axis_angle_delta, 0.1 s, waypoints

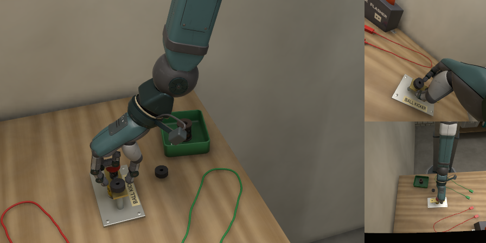R 636 27 930, 0 0 -100, 100 2 0, 17, tips 15 25 124, 15 70 125, 6 44 68. Base. Camera 595 694 1567, -10 -79 -61, -99 12 -1

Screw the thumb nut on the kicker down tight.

position: 1.6 -0.1 0.0; rotation: 0.04 -0.04 1.00 1.1; thumb: 0.0 0.0 0.0; index: 0.0 -0.1 0.0; middle: 0.0 0.0 0.3
base: 0.0 0.0 0.0
